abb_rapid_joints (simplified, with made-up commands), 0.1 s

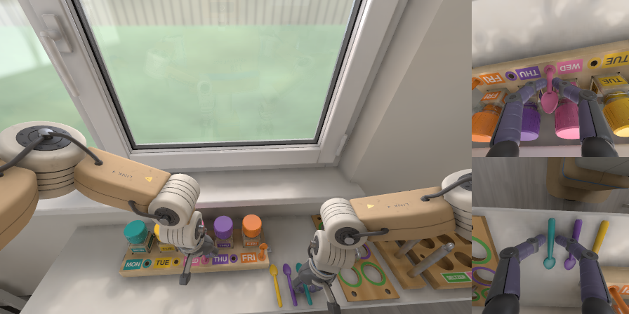R joints 81 21 -119 102 -60 -16 73, 317 -192 16, 0 0 -100, -11 99 0, 15, tips 0 -16 146, 0 16 146. L joints 91 9 -116 105 -64 -20 92, 369 113 84, 23 -3 -97, 5 100 -2, 6, tips 0 10 146, 0 -13 146. Torso joints 530. Base. Camera 106 4 653, 79 4 -61, 5 -100 0
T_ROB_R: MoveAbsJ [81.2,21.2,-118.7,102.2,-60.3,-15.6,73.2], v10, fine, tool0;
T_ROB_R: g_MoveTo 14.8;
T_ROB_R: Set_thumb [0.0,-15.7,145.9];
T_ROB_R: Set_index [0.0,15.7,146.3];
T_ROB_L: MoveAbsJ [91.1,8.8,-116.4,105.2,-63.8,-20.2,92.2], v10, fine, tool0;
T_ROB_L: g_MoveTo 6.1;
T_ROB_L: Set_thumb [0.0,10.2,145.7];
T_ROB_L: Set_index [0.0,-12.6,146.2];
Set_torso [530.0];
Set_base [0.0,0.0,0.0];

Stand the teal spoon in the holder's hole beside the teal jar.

T_ROB_R: MoveAbsJ [81.2,21.2,-118.7,102.2,-60.2,-15.7,73.2], v10, fine, tool0;
T_ROB_R: g_MoveTo 6.8;
T_ROB_R: Set_thumb [0.0,-10.7,146.0];
T_ROB_R: Set_index [0.0,11.8,146.3];
T_ROB_L: MoveAbsJ [89.6,8.6,-117.1,103.9,-62.7,-21.4,91.0], v80, fine, tool0;
T_ROB_L: g_MoveTo 0.0;
T_ROB_L: Set_thumb [0.0,4.0,143.5];
T_ROB_L: Set_index [0.0,-4.5,143.2];
